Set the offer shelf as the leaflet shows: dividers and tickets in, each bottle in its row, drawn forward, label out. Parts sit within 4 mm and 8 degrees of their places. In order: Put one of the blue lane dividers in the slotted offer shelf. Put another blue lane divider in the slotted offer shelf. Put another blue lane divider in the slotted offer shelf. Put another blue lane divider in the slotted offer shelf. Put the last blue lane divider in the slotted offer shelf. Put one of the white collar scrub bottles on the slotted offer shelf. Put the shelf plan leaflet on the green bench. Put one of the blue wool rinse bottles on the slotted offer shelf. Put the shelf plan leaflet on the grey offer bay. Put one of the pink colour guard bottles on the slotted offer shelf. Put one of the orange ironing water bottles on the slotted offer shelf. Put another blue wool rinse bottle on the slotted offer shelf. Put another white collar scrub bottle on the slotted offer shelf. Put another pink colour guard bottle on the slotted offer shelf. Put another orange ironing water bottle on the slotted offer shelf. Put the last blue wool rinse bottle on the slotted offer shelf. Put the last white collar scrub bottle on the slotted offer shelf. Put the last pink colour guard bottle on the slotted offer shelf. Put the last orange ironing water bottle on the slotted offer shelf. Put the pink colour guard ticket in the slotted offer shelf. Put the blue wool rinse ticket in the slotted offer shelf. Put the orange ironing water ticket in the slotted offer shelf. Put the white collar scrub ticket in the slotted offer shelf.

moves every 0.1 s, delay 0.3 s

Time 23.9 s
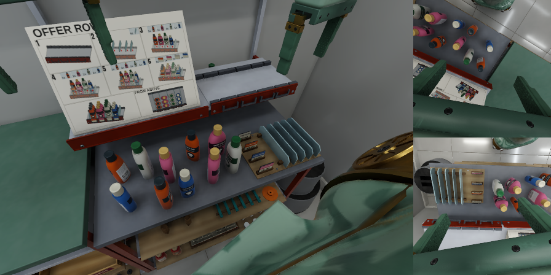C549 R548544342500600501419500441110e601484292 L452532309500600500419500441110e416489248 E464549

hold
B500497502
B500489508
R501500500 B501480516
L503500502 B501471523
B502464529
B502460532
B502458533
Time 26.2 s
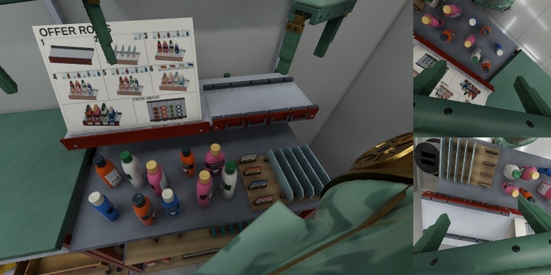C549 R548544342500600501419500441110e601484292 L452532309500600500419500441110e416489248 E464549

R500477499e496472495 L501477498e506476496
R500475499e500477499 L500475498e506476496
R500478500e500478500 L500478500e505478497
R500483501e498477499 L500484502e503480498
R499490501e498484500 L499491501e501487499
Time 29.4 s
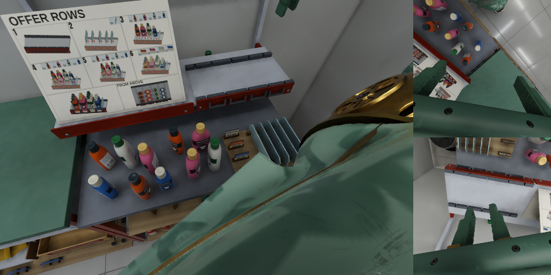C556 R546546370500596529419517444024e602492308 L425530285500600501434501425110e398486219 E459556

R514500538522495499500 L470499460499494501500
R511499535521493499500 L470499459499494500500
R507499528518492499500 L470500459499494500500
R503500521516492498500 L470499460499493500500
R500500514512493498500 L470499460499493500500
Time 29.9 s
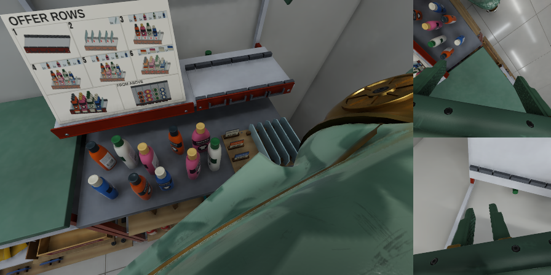C556 R556547394499577564421538452024e609506309 L409530264500600501442501418110e390490195 E459556

R499500508507495499500 L470499460499494501500
R499500505505497499500 L471499461499494501500
R499500503504497499500 L473499464499494500500
R499500503503497499500 L479500471499496500500e502513480
R499500503502498500500 L485500479499497501500
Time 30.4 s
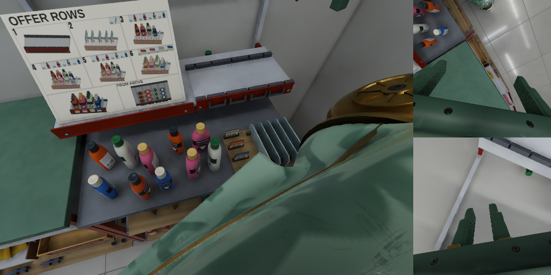C556 R557547405490559580429552453024e613512308 L391530240500600501453501412110e389499170 E459556

R500500502502499500500 L489499486499498501500e505500490
L492499491499498501500e508494491
R501500500500500500500 L496499494e506494495
hold
hold
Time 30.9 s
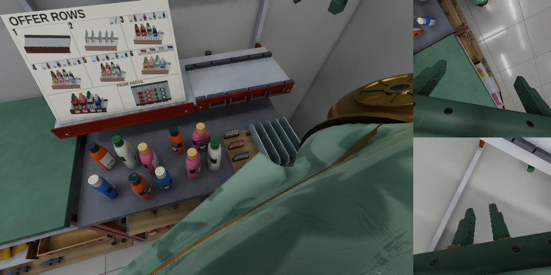C556 R556548406488555583431555453024e613513308 L382530227500600501459501409110e392503161 E459556

hold
hold
R499499500501499500500
R498499502502499499500
R497499504504498499500
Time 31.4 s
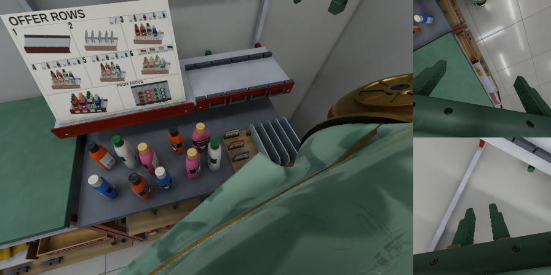C556 R557548406488555583431555453024e613513308 L381530227500600500460500409110e392502161 E459556

R495498505505496499500
R493498506507495499500
R491498506508494499500
R488498506509492498500e500503502
R485498505510490497500e499503503
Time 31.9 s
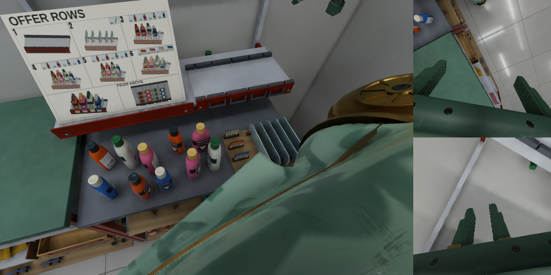C556 R555547408485550585434559454024e613515309 L381530227500600500459500409110e392502161 E459556

R481499503511488497500e500506503
R477501501512486497500e500507504
R474503497511484496500e499507505
R471506493511482494500e500508504
R468510488511479493500e499509505
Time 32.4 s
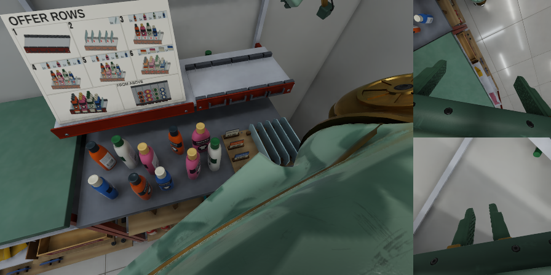C556 R548546411473536589444569455024e613517310 L381530227500600500459500409110e392502161 E459556

R466515482509477492500e499508505
R466520476508476490500e499508505
R467527471507474489500e499509505
R468533465506473487500e498510506
R472539461504473486500
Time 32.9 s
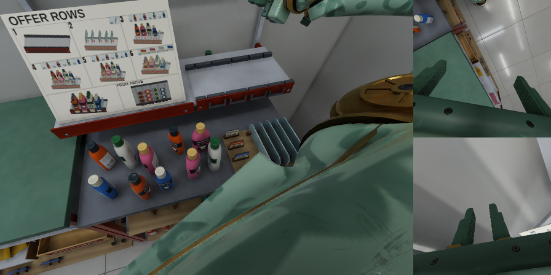C556 R531551406445524580470584454024e612521313 L381530227500600500460500409110e392502161 E459556

R477544456503472484500e498508506
R484549454502472482500e496508507
R493553453500473480500e497508506
R501555453499474479500e497507506
R509554456500475478500e498507505
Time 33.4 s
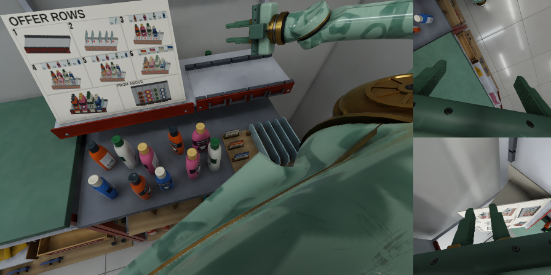C556 R514571386420535548515590459024e611526316 L381530227500600500460500409110e392502161 E459556

R516554459500477477500e495508507
R523551464500479476500e495507507
R528548470500481476500e497506506
R532543475501483476500e496507506
R534538480502484477500e497507505
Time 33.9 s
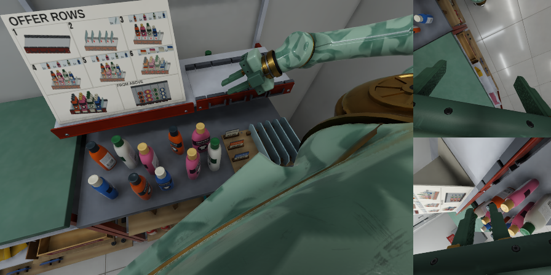C556 R517603359429570508568571482024e609531320 L381530227500600500459500409110e392502161 E459556

R534532485502486478500e497506505
R534527490503488479500e497505505
R532522494503491481500e497504505
R529518497503492483500e497503505
R525514500504493486500e497503504
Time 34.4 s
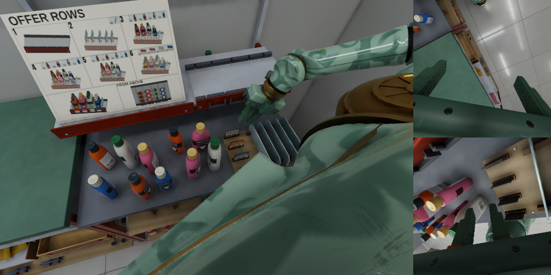C556 R535624348465593494593536508024e608534322 L381530227500600500459500409110e392502161 E459556

R522511501504494488500e498502503
R518507501503495490500e499502503
R514505501503496492500e499502503
R510504501502498494500e499502502
R506502501501499496500e498501501
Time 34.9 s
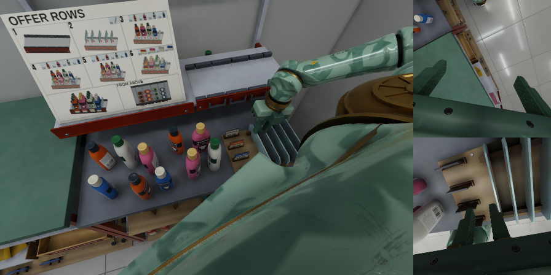C556 R549633347492600497597508523024e607535324 L381530227500600500459500409110e392502161 E459556

Re499501500
hold
hold
hold
R500508499501500500500
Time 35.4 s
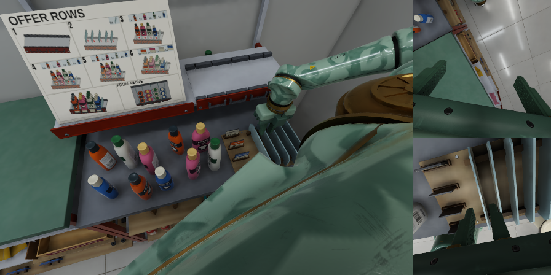C556 R553634348500600500597500526024e606536324 L381530227500600500459500409110e392502161 E459556

R500517499
R500525499
R499529498501500500500
R500529498
R500526498501499500500
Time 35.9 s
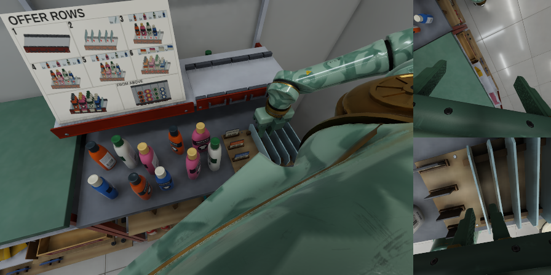C556 R553641347500600500597500526024e604538327 L381530227500600500459500409110e392502161 E459556

R500521499
R500515499
R501508499
hold
hold
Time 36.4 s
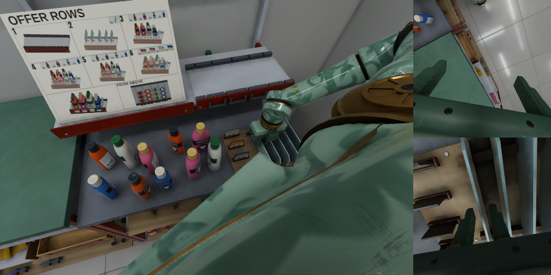C556 R552654347500600501596499527024e598544332 L381530226500600500459500409110e392502161 E459556

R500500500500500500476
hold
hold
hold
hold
